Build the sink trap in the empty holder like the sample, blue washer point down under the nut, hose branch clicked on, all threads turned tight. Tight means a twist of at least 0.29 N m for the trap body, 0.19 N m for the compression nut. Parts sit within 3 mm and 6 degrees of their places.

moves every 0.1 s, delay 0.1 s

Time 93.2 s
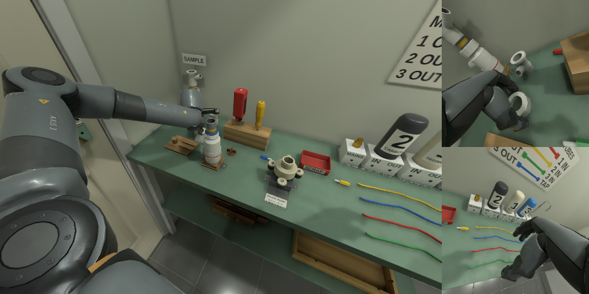C541 R614563294500600500585500552074t517501623i528592625m506592624r487540567e622526197 L479616413500600500509500400063t517493624i527414625m506413625r487460567e422537326

hold
hold
Lt500495500i500505500m500505500
hold
Lm500505500
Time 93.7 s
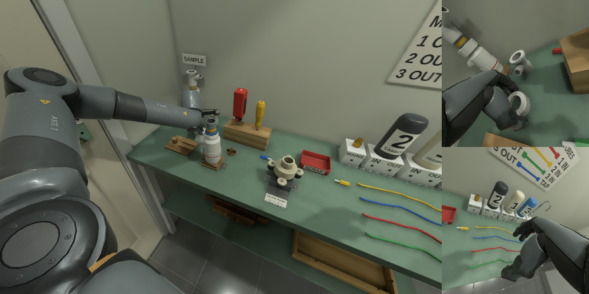C541 R614563294500600500585500552074t517501623i528592625m506592624r487540567e622526197 L479616413500600500509500400056t517490624i527417625m506417625r487460567e422537326

Lt500496500i500505500m500505500
Lt500496500i500505500m500505500
Lt500501500m500505500
Lt500497500i500501500m500501500
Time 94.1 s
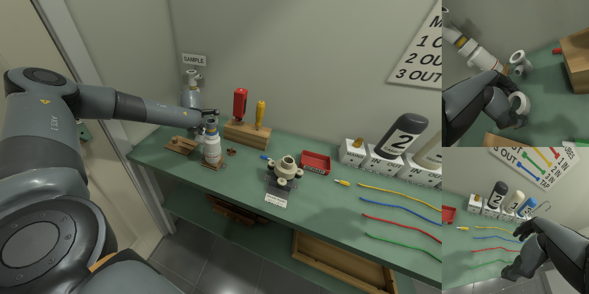C541 R614563294500600500585500552074t517501623i528592625m506592624r487540567e622526197 L479616413500600500509500400051t517489624i526421625m506421625r487460567e422537326

Lt500488499i500504499m500504499r500500498
Lt501480497i500507499m500506498r500500497
Lt501479497i499509499m500508498
L500495500t502479497i499511499m500511498r500500497
L500487500500499500500i499512499r500500497
